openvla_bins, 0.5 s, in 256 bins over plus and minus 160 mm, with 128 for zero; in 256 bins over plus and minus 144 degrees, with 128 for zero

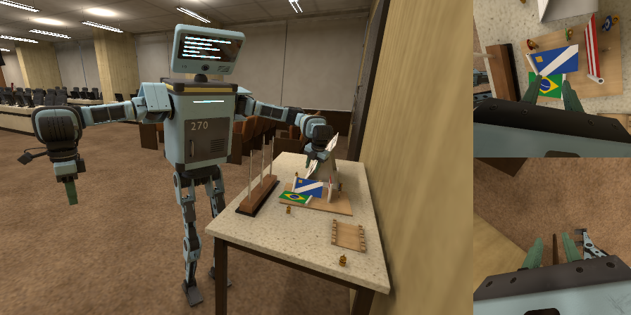R -493 120 673, -2 95 30, -59 -25 77, 38. L 385 54 1141, -3 80 60, 70 45 -56, 40. Base. Camera 568, 2 -95 -31

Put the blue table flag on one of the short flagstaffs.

128 128 128 128 128 128 88 113 119 160 131 94 126 93 128 128 128
